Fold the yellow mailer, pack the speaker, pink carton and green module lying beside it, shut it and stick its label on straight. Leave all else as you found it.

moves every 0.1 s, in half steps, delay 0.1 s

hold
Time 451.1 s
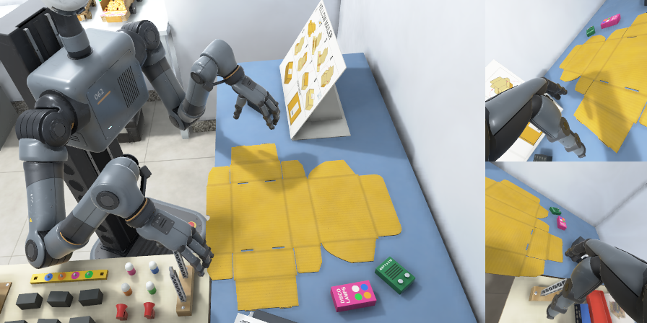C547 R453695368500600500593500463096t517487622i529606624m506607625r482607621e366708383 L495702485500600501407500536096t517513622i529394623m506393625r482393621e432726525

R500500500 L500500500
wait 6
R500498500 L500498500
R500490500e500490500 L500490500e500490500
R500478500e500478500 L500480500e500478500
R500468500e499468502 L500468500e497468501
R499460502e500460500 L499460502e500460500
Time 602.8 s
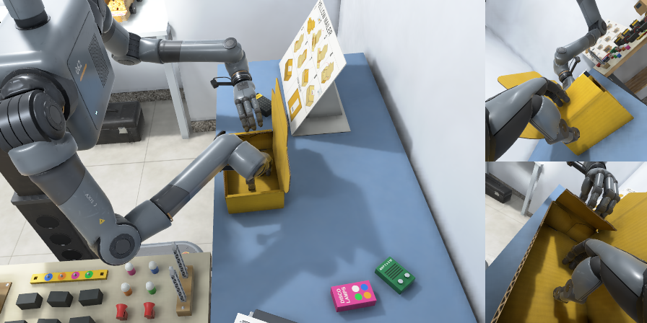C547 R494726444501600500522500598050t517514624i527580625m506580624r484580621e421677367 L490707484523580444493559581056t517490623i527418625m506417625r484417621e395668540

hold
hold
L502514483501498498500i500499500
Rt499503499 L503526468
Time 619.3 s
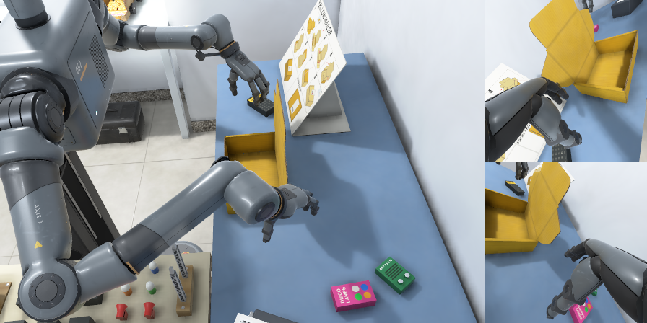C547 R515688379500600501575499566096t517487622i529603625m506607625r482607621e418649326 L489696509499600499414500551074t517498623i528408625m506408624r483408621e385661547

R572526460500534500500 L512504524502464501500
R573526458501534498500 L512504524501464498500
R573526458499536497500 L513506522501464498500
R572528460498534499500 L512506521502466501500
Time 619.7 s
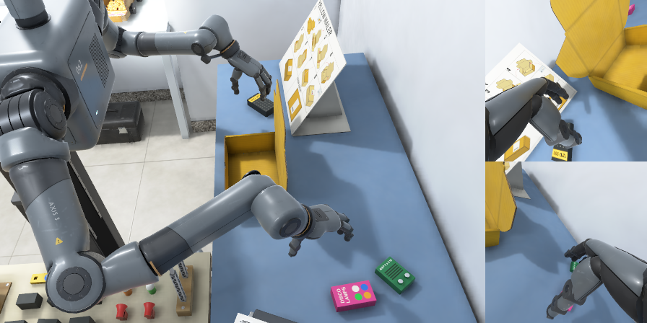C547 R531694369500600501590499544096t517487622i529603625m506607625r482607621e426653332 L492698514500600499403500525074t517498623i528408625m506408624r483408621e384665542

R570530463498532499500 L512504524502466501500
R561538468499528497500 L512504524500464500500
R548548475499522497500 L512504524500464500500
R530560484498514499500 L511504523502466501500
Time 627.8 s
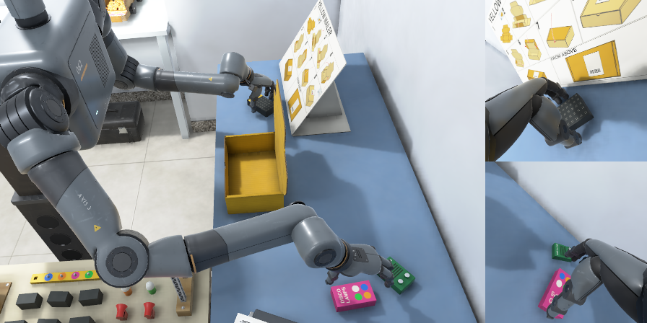C547 R549713360501600501599499517096t517487622i529603625m506607625r482607621e436657344 L501727533499600500425499434074t517498623i528408625m506408624r483408621e393678522

hold
Lt500495501i500503500m500503501r500502500
Lt500489500i499508500m500509500r501508500
Lt500486500i499512500m500512500r501511500
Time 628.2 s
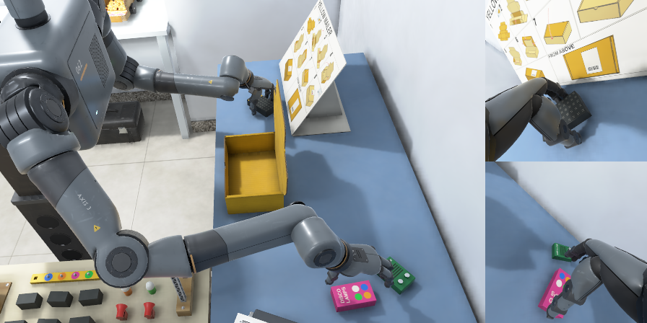C547 R549713360501600501599499517096t517487622i529603625m506607625r482607621e436657344 L501727533500600500425500434072t517497623i528409625m506408624r483408621e392678522

Lt500489500i499512500m500512500r501511500
Lt500490500i499512500m500512500r501512500
Lt500499500i500501500m500499500r500504500
Lt501489499i500503500m500499500
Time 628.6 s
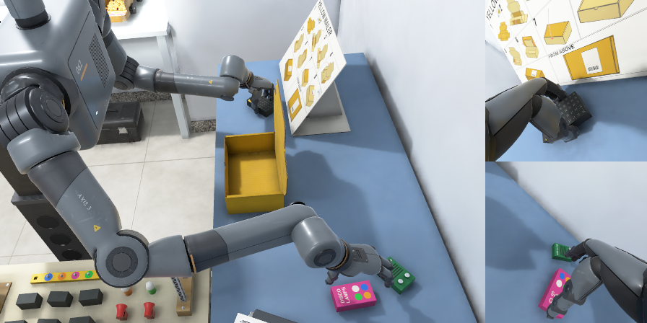C547 R549713360501600501599499517096t517487622i529603625m506607625r482607621e436657344 L501727533500600500425500434050t517488624i526421625m506421625r485422622e392678522

Lt501480497i500506499m500500499r500502499
Lt501479497i499508499m500503500r500502499
Lt501479496i499512498m500506499
hold
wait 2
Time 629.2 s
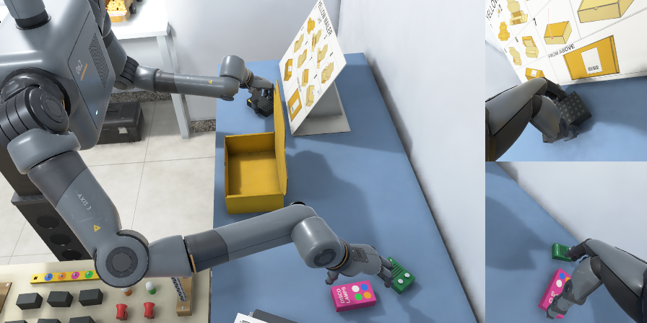C547 R549713360501600501599499517096t517487622i529603625m506607625r482607621e436657344 L501727533500600500425500434049t517485623i527420625m506420624r484420621e392678522

L500480500
L500456500
L502438501e504496513
L500434500e506494514
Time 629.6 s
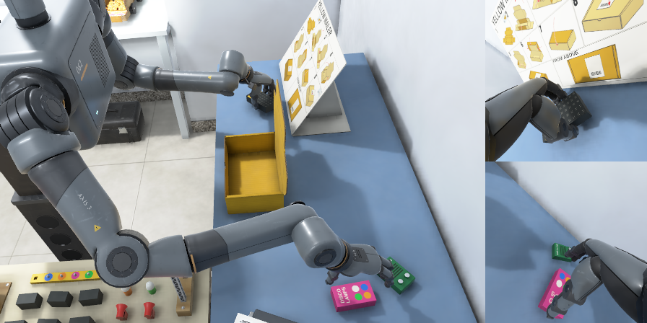C547 R549713360501600501599499517096t517487622i529603625m506607625r482607621e437657344 L501719533500600500425500434049t517485623i527420625m506420624r484420621e393677523

L500456500
hold
L500498500
hold
hold
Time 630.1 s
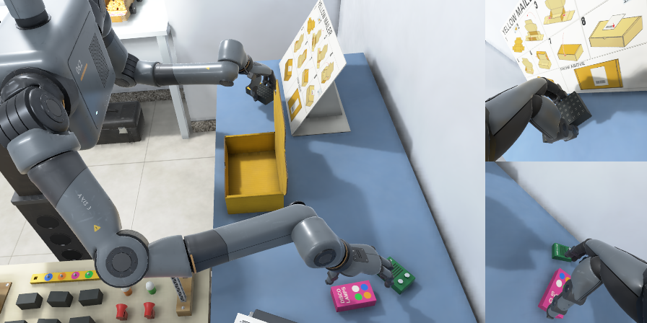C547 R549713360501600501599499517096t517487622i529603625m506607625r482607621e437657344 L501714533500600500425499434049t517485623i527420625m506420624r484420621e393677524

hold
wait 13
L497466496500502500500
L496436491500508500500
L493438483500516500500
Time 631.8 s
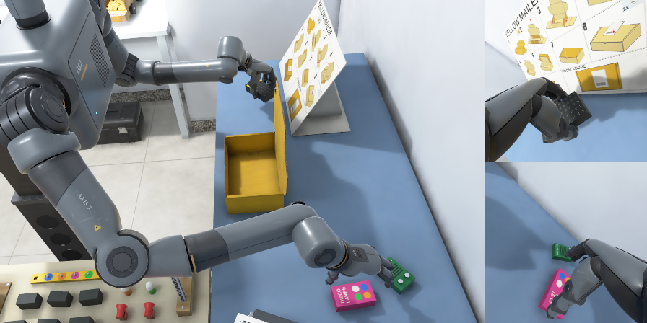C547 R549713360501600501599499517096t517487622i529603625m506607625r482607621e436657344 L501709533500600500424500435049t517485623i527420625m506420624r484420621e393677524

L488460474500522500500
L486480466500528500500
L484492461500534500500
L485498459500536500500
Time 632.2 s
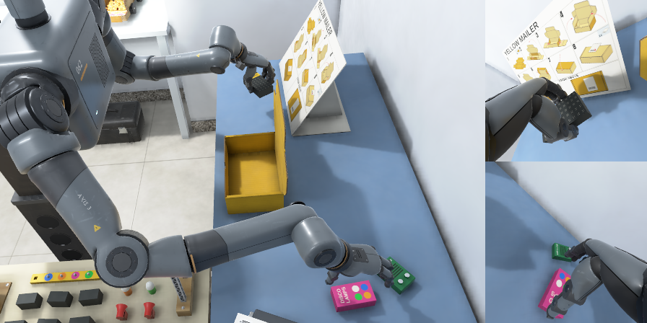C547 R549713360501600501599499517096t517487622i529603625m506607625r482607621e437657344 L498701525500600500411500454049t517485623i527420625m506420624r484420621e390675528

L483500458500536500500
L483500458500536500500
L484500456498534499500e484488523
L484498456498536499500e486486524
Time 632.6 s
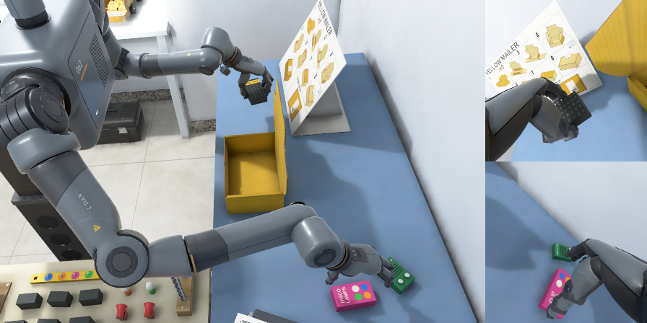C547 R549713360501600501599499517096t517487622i529603625m506607625r482607621e437658344 L495701515500600500402500479049t517485623i527420625m506420624r484420621e386673531

L483498458500536500500
L483500458500536500500
L483500458500534500500
L486500457499534502500
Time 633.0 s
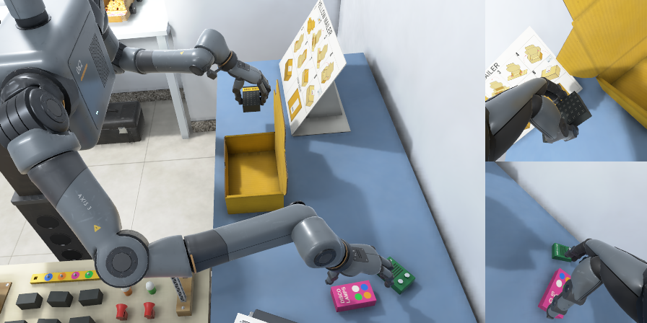C547 R549713360501600501599499517096t517487622i529603625m506607625r482607621e437657344 L491701506500600501400500507049t517485623i527420625m506420624r484420621e384670535

L488498456497536501500
L492498458498536499500
L495500457498536499500
L496500455500536500500
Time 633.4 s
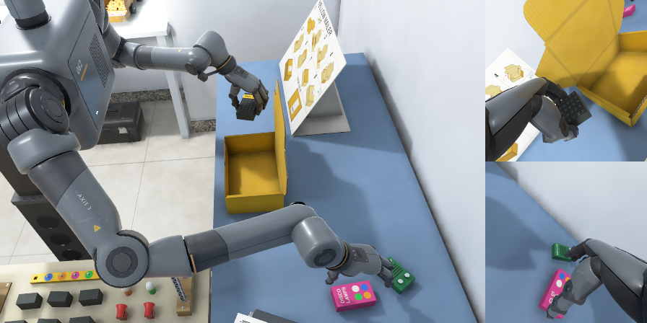C547 R549713360501600501599499517096t517487622i529603625m506607625r482607621e437657344 L489701496500600500406500534049t517485623i527420625m506420624r484420621e386668540

L498500454500536500500
L498500454500536500500
L498500454498534499500
L498500454497534501500
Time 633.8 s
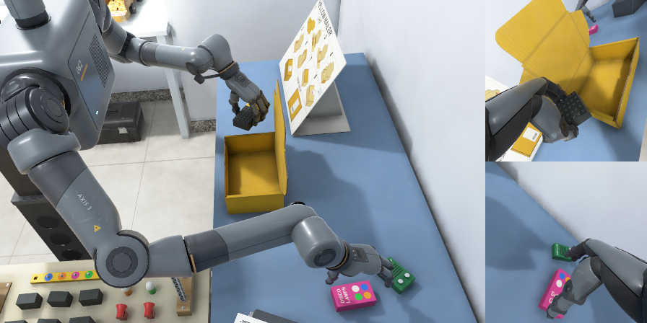C547 R549713360501600501599499517096t517487622i529603625m506607625r482607621e437657344 L489701486500600500419500558049t517485623i527420625m506420624r484420621e392666542

L497500453499536502500
L498498454500536500500
L498498454500536500500
L497500456500536500500
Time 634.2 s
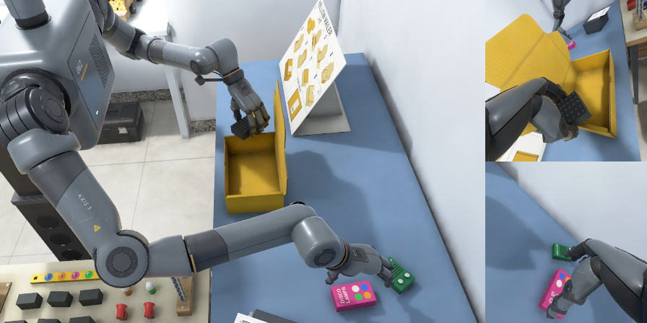C547 R549713360501600501599499517096t517487622i529603625m506607625r482607621e437657344 L489701477500600500435499576049t517485623i527420625m506420624r484420621e399665543

L497500456498534499500
L497500453498534499500
L497500453500536500500
L498498454500536500500
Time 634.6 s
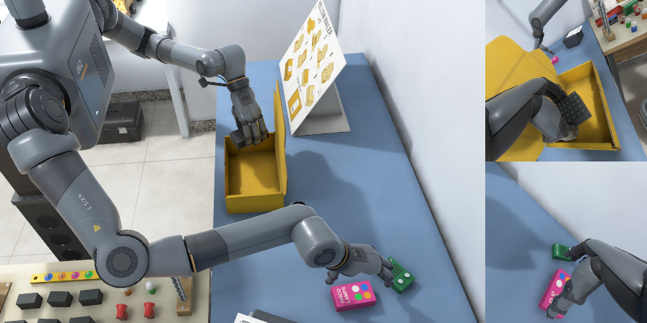C547 R549713360501600501599499517096t517487622i529603625m506607625r482607621e437657344 L488702467500600500458500591049t517485623i527420625m506420624r484420621e409664542

L500500455500534500500
L497504456497534501500
L497510461497532501500
L498522468500524500500i500512499m500506499r500502500
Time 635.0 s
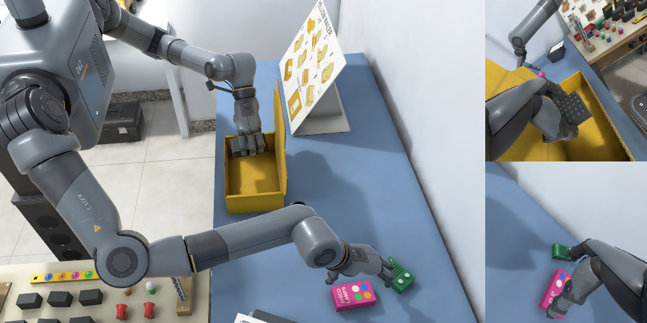C547 R549713360501600501599499517096t517487622i529603625m506607625r482607621e437657344 L488703456499600500487500599049t517485623i527420625m506420624r484420621e421663537

L498538477500518500500
L498554486500512500500
L499564493
L499568497
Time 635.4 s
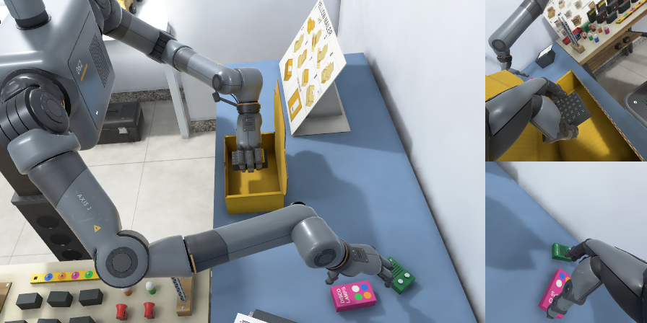C547 R549713360501600501599499517096t517487622i529603625m506607625r482607621e436657344 L488712452499600500496500600049t517485623i527420625m506420624r484420621e423664534

L500566500
L500552500
L498536499t501485498i500509499m500504499r500502500
L498518499t500495500i500503500m500502500r500501500
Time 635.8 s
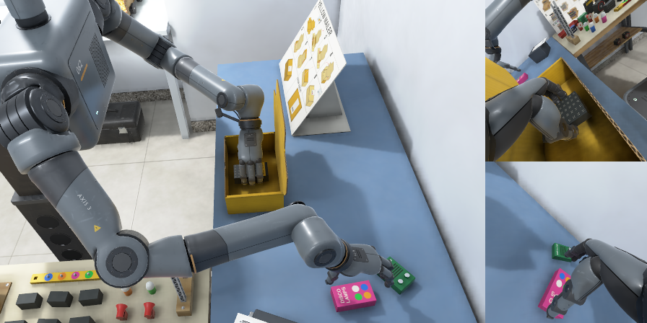C547 R549713360501600501599499517096t517487622i529603625m506607625r482607621e437657344 L488726452499600500496500600049t517485623i527420625m506419624r484419621e422667530

Lt500501500i500499500m500499500r500499500
Lt500501500
Lt500501500i500498500m500498500r500498500
Lt500502500i500497500m500497500r500497500
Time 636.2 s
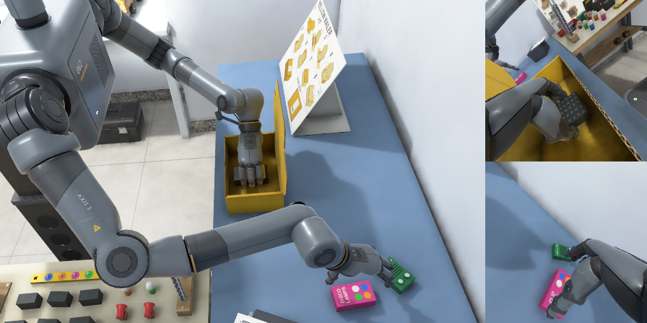C547 R549713360501600501599499517096t517487622i529603625m506607625r482607621e437657344 L488727452499600500496500600053t517487624i527418625m506418624r484419621e422667530

Lt500505500i500496500m500496500r500495500
Lr500497500
L499500502t500503500i500499500m500499500
hold
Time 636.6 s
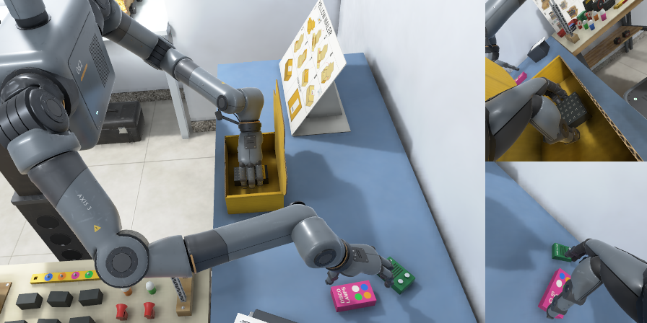C547 R549713360501600501599499517096t517487622i529603625m506607625r482607621e437657344 L488727452499600500496500600061t517492624i527415625m506414624r484414621e422667530

hold
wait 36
R499506493500502500500 L500468500
R498516486500504500500 L502436501
R499536488500504500500 L500420504e504488515
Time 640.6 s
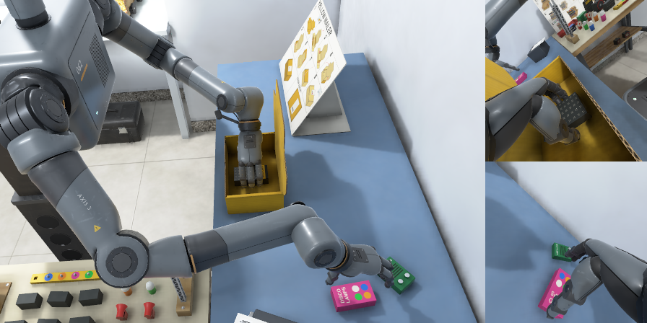C547 R549714359501600501599499516096t517487622i529603625m506607625r482607621e436658344 L488722452500600500496500600061t517492624i527415625m506415624r484414621e422666532

R500552496 L495420511
R500554500 L491428527498496499500
R501544503t500509502i500499500m500497500r500497500 L487438545497492501500
R499526502t500512502i499493500m500492500r501492500 L479452568497488501500
